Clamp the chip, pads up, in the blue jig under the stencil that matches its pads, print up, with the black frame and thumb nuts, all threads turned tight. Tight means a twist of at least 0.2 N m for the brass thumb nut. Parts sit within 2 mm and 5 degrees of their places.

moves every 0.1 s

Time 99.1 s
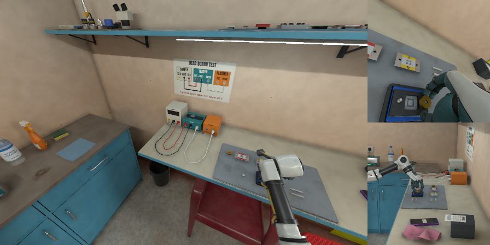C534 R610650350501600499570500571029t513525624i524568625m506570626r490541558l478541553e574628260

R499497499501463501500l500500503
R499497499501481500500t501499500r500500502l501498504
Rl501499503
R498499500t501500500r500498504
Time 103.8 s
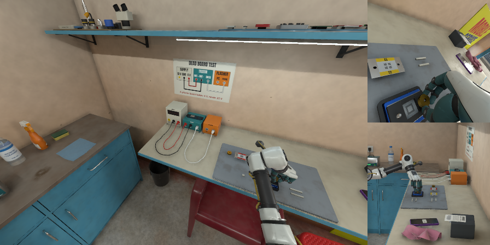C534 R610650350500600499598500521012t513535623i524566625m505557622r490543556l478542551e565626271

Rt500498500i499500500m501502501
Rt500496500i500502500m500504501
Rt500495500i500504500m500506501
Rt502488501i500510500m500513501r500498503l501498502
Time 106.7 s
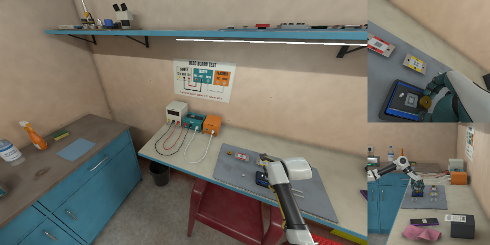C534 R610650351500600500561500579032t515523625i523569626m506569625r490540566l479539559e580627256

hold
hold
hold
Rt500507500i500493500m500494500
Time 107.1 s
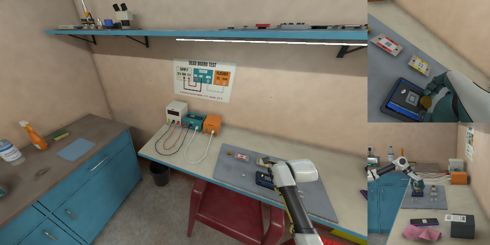C534 R610650351500600500550500587030t515524625i523569626m506569625r490540566l479539559e583626254

Rt500504500i500497500m500499500
Rt501513497i499493498m500495498r500500499l500500499
R499498499t502521493i499490496m500491496r500500497l500500497
Rt502523491i499488496m500489496l501500497
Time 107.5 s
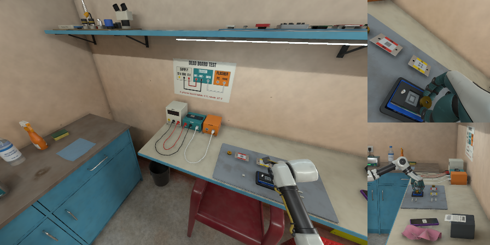C535 R610650350500600500550500587018t516532624i524565625m506565624r490540565l479539558e583626254

R499497499500500500500t502521492r500500497
Rt501518494i498489497r500500497l501501497
R499497500500505500500t501516494m499492497
R498498500500510500500r500500497l500500498
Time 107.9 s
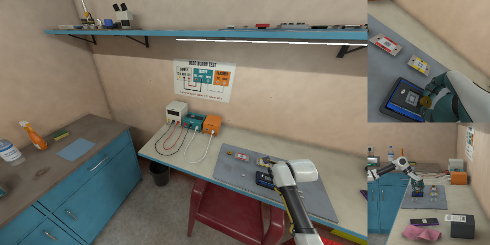C534 R610650350500600500552500585017t515532624i524565625m506565624r491540561l479540555e582626254

R498498500500512500500i498490497r499500497l500500498
R499498500500512500500
R499498499500512500500
R499498499500512500500t505520493i498490497m500490497r500501498l500501499
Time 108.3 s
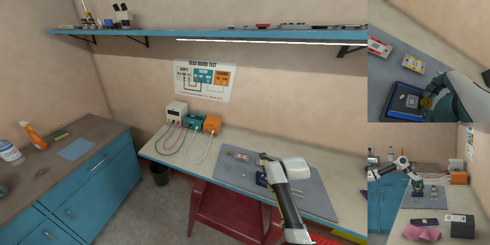C535 R610650351500600500566500575017t512532623i524564625m506565624r490540558l479540553e577627257

R499498499499512500500t507523492i498489497m500489496
R499498499499512500500t508526490i498487496m500487495l500501499
R499498499500512499500r500502499l500501499
R499498498500512499500t510526490i498488496
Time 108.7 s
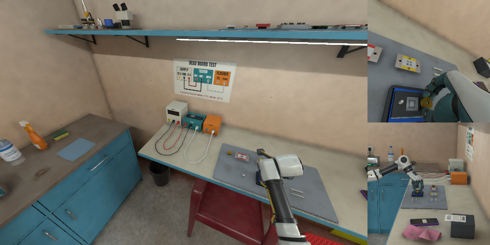C535 R610650351500600500578500562016t510532623i524563625m506565625r490541556l478541551e573628261

R499498498500513500500
R500498498500513500500
R500498498499513500500t513526489m499486494
R499498498499512500500
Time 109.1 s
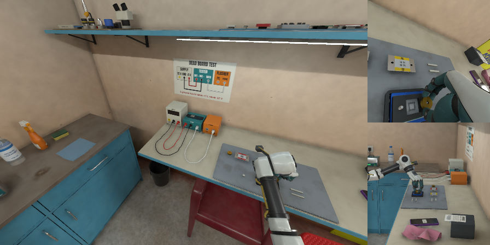C535 R610650351500600500588500548016t509533623i525562625m506566625r490543556l478542551e569628265

R499498498500508500500
Rt515526489
Ri496487495
R499498500
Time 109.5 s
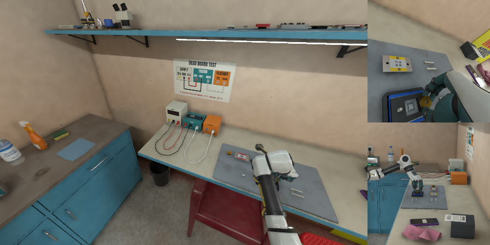C534 R610650350500600500591500542015t511533623i525565625m506563624r490543556l478542551e568627266

Rt511519493i497488496m500492497
R498497501t504507498i500496499m500498499
R498497501500500500500t500499500i501501500m500501500
R498497501500497500500t500497500i501503500m500503500
R498497501500493500500t501496500i500505500m500505500
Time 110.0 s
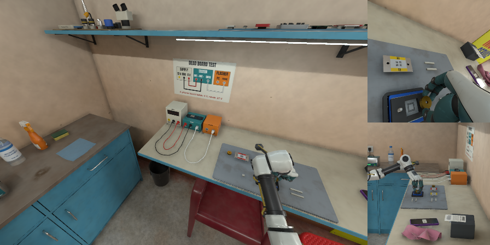C534 R610650351500600500590500543020t510531623i525566625m506566624r490543556l478542551e568627266

R499498500500484500500t501497500
R499499499500475500500i500502500
R500499498500465500500t501497500m500499500r500499501l500499501
R500498498501460500500t502497501i499500500r500497503
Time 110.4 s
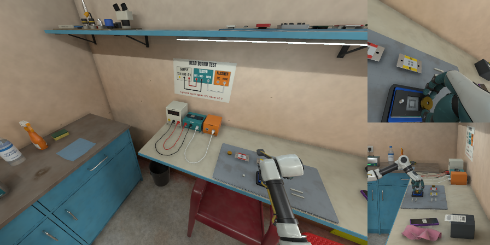C535 R610650351500600499570501572027t511528623i525570625m506569624r490542556l478541551e576627259

R500497498501472500500t503497501m500500501r500498506l501498505
Rl501499504
Rt502499500r500500503l501498504
R498499500500500500500r500500502l501499503
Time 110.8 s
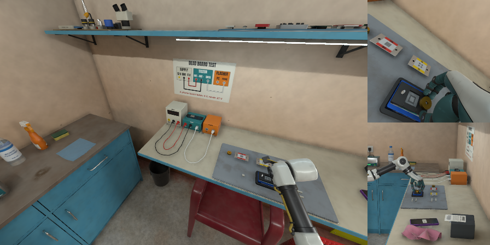C534 R610650351500600500550500587030t514525624i524570625m506569625r490540562l479539556e582626255

Rt501505500i499495500m500494500r500500504l500500504
Rt501503500i499497500m500499500
Rt501511498i499495499m500495498r500500501l500501500
Rt502520494i499492497m500491496r500500497l501500497
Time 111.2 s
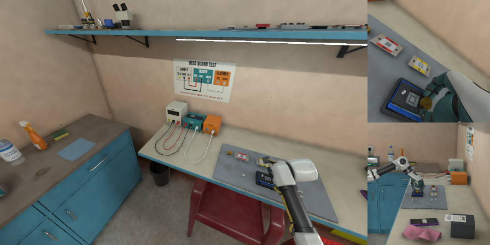C534 R610650351500600500550500587022t515529624i523566625m506567625r490540566l479539559e582626254

R499498499t502523492i499489497m500488496l501500497
Rr500500497l501500497
Rt502521492i499489497m499488496r500500497l500500498
R499498499500504500500t502523492i498488497m499487495l500500498
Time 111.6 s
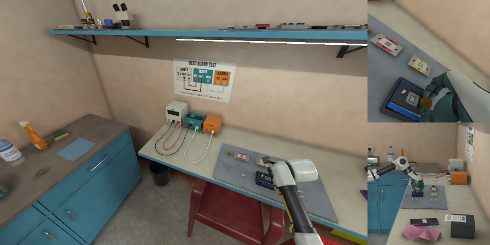C534 R610650351500600500550500587018t516532623i524564625m506565625r490540562l479539556e582626254

R499499499500509500500t502523491r500500497l500500498
R499499499500511500500t502525491i498487496m500487495l500501498
R499499499500512500500t503526490m500486495r500501497l500501498
R499499498500512500500l500501498
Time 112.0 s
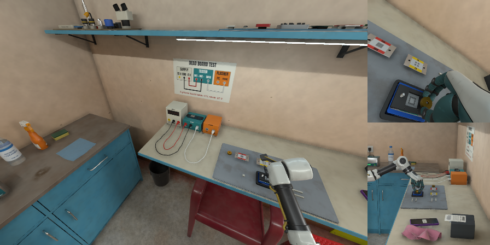C534 R610650351500600500562500578017t514532623i524563625m506564625r490540558l479540553e579627256

R500499498500512500500m500485494
R500499499499511500500r499501499l500501499
R500499498499511500500
R500499498500512500500
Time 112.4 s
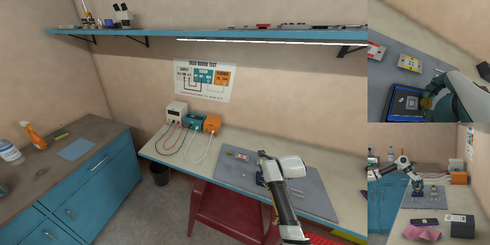C535 R610650351499600500574500567016t512532623i524563625m507565625r490541557l478541551e575628259

R500499498500512500500t508526490i497488496r500502499
R500499498499512500500
R500499497499512499500t511526490m499484493
R500499497499512499500
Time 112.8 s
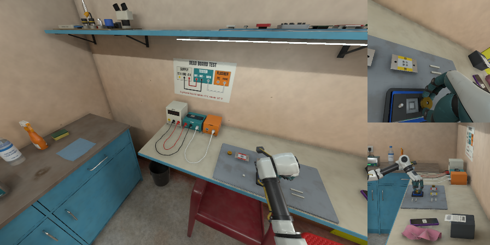C535 R610650351499600500583501556016t510532623i524562625m507565626r490543556l478541551e571628263

R500499497499512500500
R499499497500508500500t513527489
hold
R500499496t515527489m498483492
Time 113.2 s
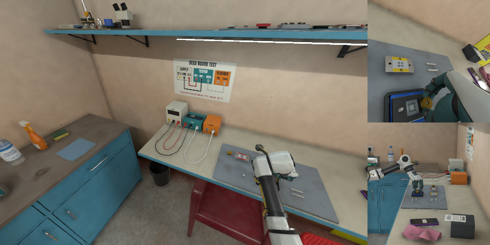C535 R610650351500600501589500545016t510532623i524562625m508566626r490543556l478541551e569628265

R500499496499501500500
Rt512521493i498491497m498487495
Rt503507498i499497499m499495499
Rt499499500i500501500m500501500
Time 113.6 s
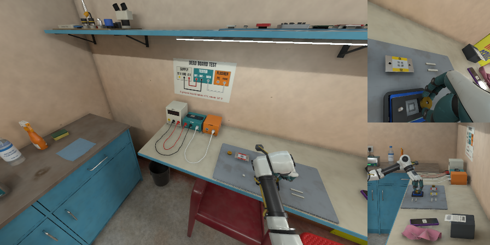C535 R610650350500600500589500545017t511532623i525563625m507566626r490543556l478541551e569628265

Rt499497500i500503500m501503500
Rt500495500i499504500m501505500
Rt502488501i500509500m500509500r500498503l500499502
Rt504491501i499510500m499506500r500498506l500498505
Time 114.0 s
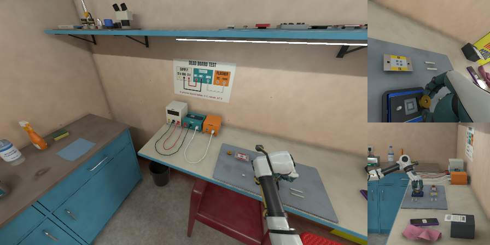C534 R610650350500600500590500544029t510526624i525569625m508572626r490542557l478541552e569628265

Ri499506500m499502499r500499504l500499504
Rt503498500i499501500r500500502
Ri500498500r500500502l501500502
hold
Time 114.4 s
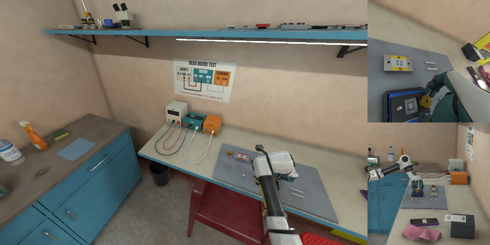C535 R610650350500600500590500544039t515520624i524574625m507574625r490541562l478540556e569628265

Ri500499500r500500502
Rr500500502l500500502
Rr500500502
Rr500500502
Rt500504500i500496500m499496500r500499502l500499501
R499498500t501507499i499497499m499497499r500499501
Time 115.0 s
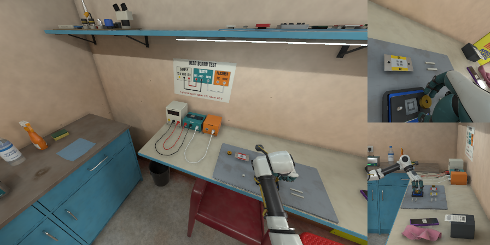C534 R610650350500600500590500544037t515520624i524573625m507573625r490541565l478539559e569628265

R498497501500499500500t500504500i500497500m500497500
R498497501500496500500t501508498i499496499m500496499r500500499l501500499
R498498500500492500500t500499501i500499501m500499501r500500501l501500500
R499499499500484500500t500506499i500497500m500497500r500500499l501501499
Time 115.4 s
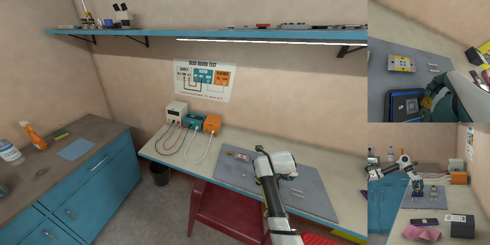C535 R610650351500600499585501552027t515527624i523569625m506569625r490540566l479539559e570628264

R500498498500476500500t499496501i501502501m500501501r500500501l500500501
R500498498501467500500i500501500
R500498499501463500500t500496501
R499498499501474500500
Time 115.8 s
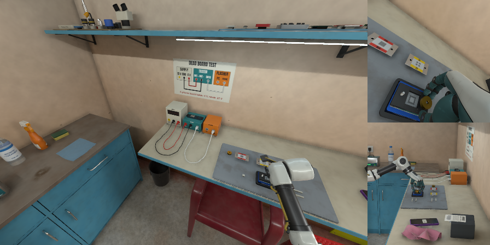C534 R610650351500600500553500585030t515524624i523569625m506569625r490540566l479539560e580627256

hold
R498498499
hold
Rt500506500i500495500m500494500
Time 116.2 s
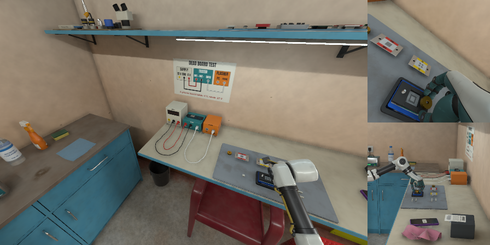C534 R610650350500600500550500587029t515524624i523569625m506569625r490540566l479539560e583626254

Rt500503500i500498500m500499500
Rt501512497i500495499m500494498r500500498l500501498
Rt502520493i499491497m500491495r500500497l501500497
Rt503527490i498487496m499487495r500500497l501500497
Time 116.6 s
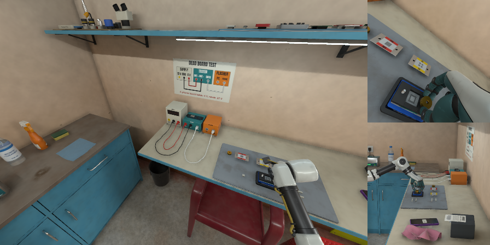C534 R610650350500600500550500587019t516532623i524565625m506566624r490540564l479539558e583626254

R499498500500500500500t502524490m499488495r500500497l501501497
R499498500500501500500t502524490i498487496m499487495r500500497l501500497
R499498499500505500500t501517494i499491498m500491497r500500497l500500498
R500498499500509500500t500516495i499492498r500500497l500500498
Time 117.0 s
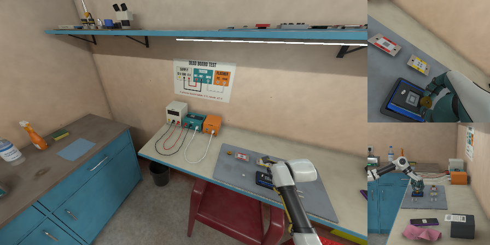C534 R610650350500600500554500584018t516532623i523565625m505565625r490540560l479539555e582626254

R499498499499511500500r500500497l500500498
R499499499499512500500l500501498
R499499499500513500500
R500499499500512500500t503519493i499491497m500490496r500501498l500501499
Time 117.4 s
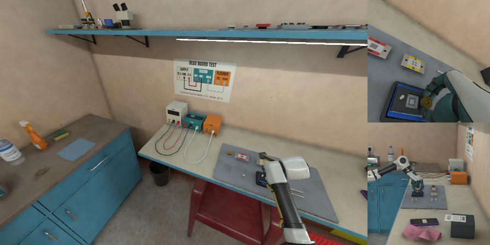C535 R610650350499600500568500573018t513532623i523564625m506565625r490540558l479540552e578627257

R500499498500512500500t505522492i499490497m500488496l500501499
R500498498500512499500t506525490i498489496m500487495
R500498498499512499500r499501499l500501499
R500498499499513500500t507524490r499502499
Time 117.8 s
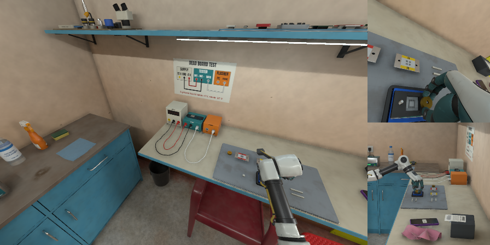C535 R610650350499600500580501560016t511533623i524563624m507565625r490541556l478541551e573628261

R500499498500513500500t508524490
R500498498500513499500
R500498497499512499500t511524490m499486494r500501500
R500498497499512500500
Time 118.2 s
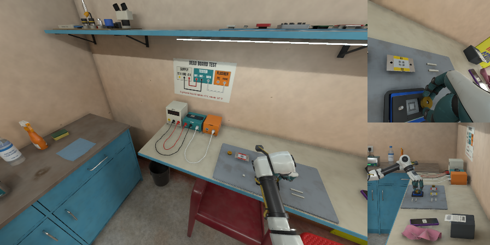C535 R610650350500600500589500546016t510533623i524563624m507566625r490543556l478542551e570628264

R500498497500508500500
Rt513524491i497489497
hold
Rt514525490
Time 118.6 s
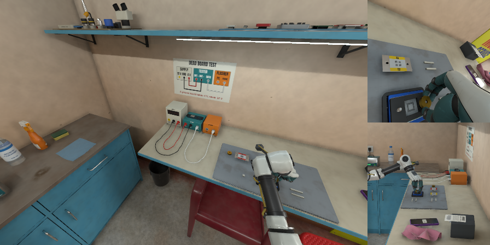C535 R610650350500600500591500542016t512533623i524565625m506562624r490543556l478542551e568628265

Ri497486495m499489496
hold
R497498501t511525490m499492497
R497499502500501500500
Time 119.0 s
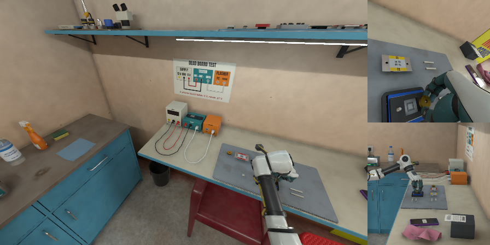C534 R610650350500600500591500542016t513533623i523566625m505562624r490543556l478542551e568628266

hold
hold
R497498503t509519493i498489496m500494497
R497498504500499500500t503507498i499496499m500498499
R497498503500496500500t500499500i500501500m500501500
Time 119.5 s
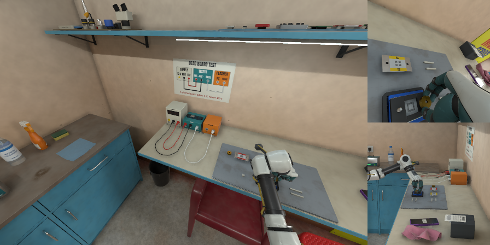C534 R610650351500600500591500541016t512533623i523566625m505562624r490543556l478542551e568627267

R497498503500493501500t501497500i500503500m500503500
R497498501501485501500t502496500i500504500m500504500
R498498500501475500500
R500498499500464500500t501498500i501500500
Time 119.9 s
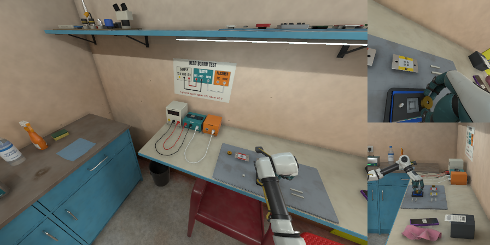C535 R609650351500600500579500561025t513529623i523570625m505568625r490543556l478542551e572628262

R500498498500459500500t500499500i500498500
R500498498501472500500t500498500m500499500
Rt501497500i500499500m501501500r500500503l500499501
Rt501497501i500501500m501501501r500499504l501498505
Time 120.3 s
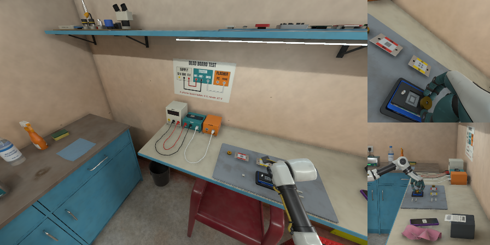C534 R610650351500600500550500587026t513527623i523568625m505567624r490543557l478542551e582626255

R498498500t502498501m501502501r500498507l500498504
Rr500499504l501498504
Rr500500503l501498503
R500498498r500500502
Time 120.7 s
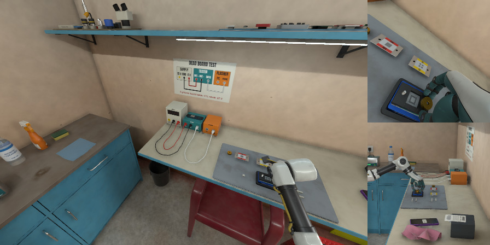C534 R610650351500600500550500587029t515525624i523569625m506569625r490541563l479538556e582626255

R501499498r500500502l500500502
hold
R499498499r500499501
R499498499500499500500r500499501l500501501
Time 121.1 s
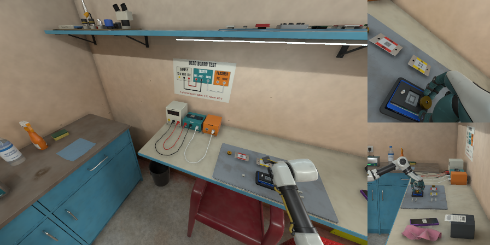C534 R610650351500600500550500586029t515524624i523569625m506569625r490541565l479538558e582626254

hold
R499498499500500500500t500510500i500491500m500490500r500500501
Rt501505499i500498500m500497499
Rt500502500i501500500m500497500
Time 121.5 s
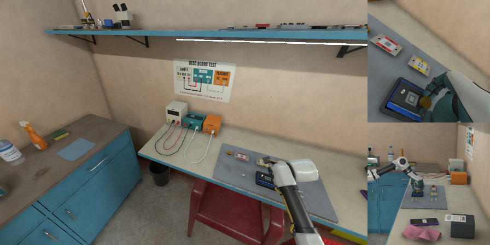C534 R610650351500600500550500587021t515529624i524566626m506565626r490541566l478539559e583626254

Rt500504499i500497499m500496498
Rt501516496i499490498m500490497r500500498l501500498
Rt502521493i498488497m500488495r500500497
R498498500500502500500t502521493l501500497
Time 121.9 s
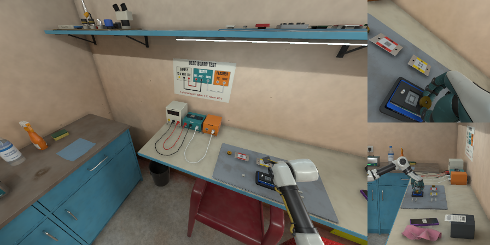C534 R610650350500600500550500587018t515531624i524565625m506563625r490541564l479539557e583626254

R498498500500506500500t503523491i498488496m499488495r500500497
R498498500500510500500t504525490i498486495m499487494r500500497l501500498
R498499500500511500500t504527489m499486494l500500498
R499499500500511500500m500486494r500500497l500500498
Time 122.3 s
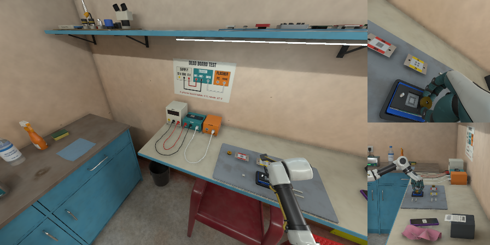C534 R610650351499600500562500579017t513532624i524564625m505564625r490540561l479539555e579627256

R499498500500511500500t504520493i499490497m500489496l500500498
R500498500500512499500t505518494i499491498m500490496r500501497l500501498
R500499499500512499500t506521492i498490497m500488495l500501498
R499499499500511500500t507524491i498489496m500487494r500501498
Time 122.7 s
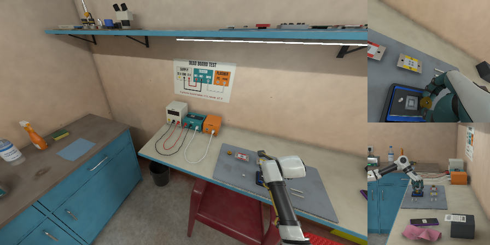C534 R610650351500600500574500567017t512532623i524563625m506564625r490541558l479540552e575628259

R499499499499511500500t508526490i497488496m500485494l500501499
R499498499499512500500r499501499
R499498499500512500500m499485493r499501499l500501499
R499499499500512500500t511526489
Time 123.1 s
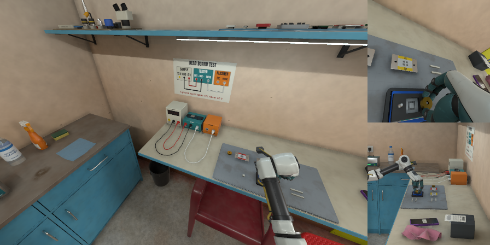C535 R610650351499600500584500554016t509532623i524562625m506564625r490542557l478541551e571628262

R500499498500512499500
R500498498499510499500
Rt514526489r500501499
R499498498500502500500
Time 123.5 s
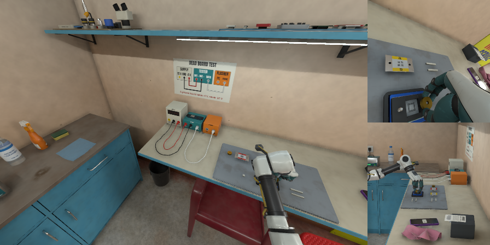C535 R610650351500600500589500545016t509532623i524562625m505563625r490543556l478541551e569627265

hold
Rt515526490i497487496
Rt508515496i498492498m500492497
R498497501t499501500i500498500m500501501
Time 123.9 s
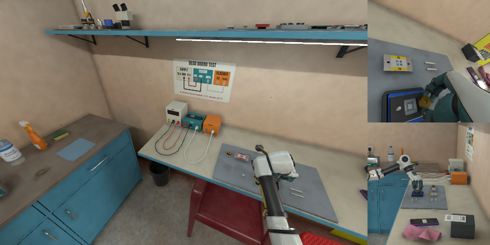C534 R610650350500600500589500545016t512532623i524565626m505561624r490543556l478541551e569628265

R498497502500498500500t498498500i500501500m500505501
R498498502500495500500t499496499i500503499m500506500
R498498500500490500500t501494500i500505499m500507500r500499502l500499501
R499498499500481500500t504494501i500504500m501506501r500498504l500499504
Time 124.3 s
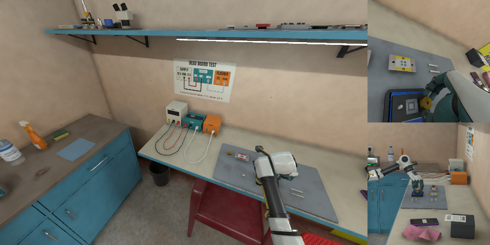C535 R610650351500600500586500552024t510528623i524567625m505567625r490543556l478541551e570628264

R500498499500472500500t504496501m501502500l501498504
R500498498500464501500i499500500m501500500r500499506l501499505
R500498498501466501500t502500500l500500502
R499498498501481500500r500500504l500500502
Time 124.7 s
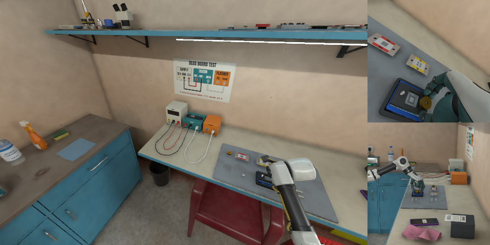C534 R610650351500600499551500586030t514524624i524569625m506570625r490541563l478540556e581626255

R498498499501494500500l500500502
Rr500500502
hold
Rl501500501
